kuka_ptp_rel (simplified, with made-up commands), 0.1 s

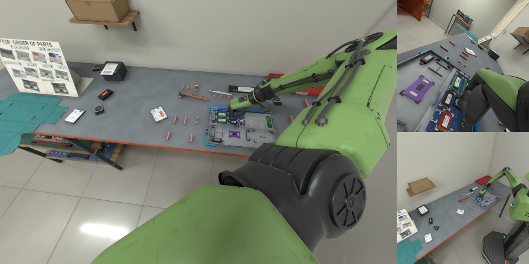R joints -53 103 90 29 64, 392 -434 28, 5 2 -100, 66 75 5, 0, tips 21 44 81, 18 43 122, 6 44 74, -10 40 66. Torso joints 673. Base. Camera 105 -32 613, 44 -28 -86, -53 -85 0

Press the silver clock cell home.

SET_index({index_x -0.9, index_y 1.7, index_z 0.1})
SET_torso({t1 -1.5})
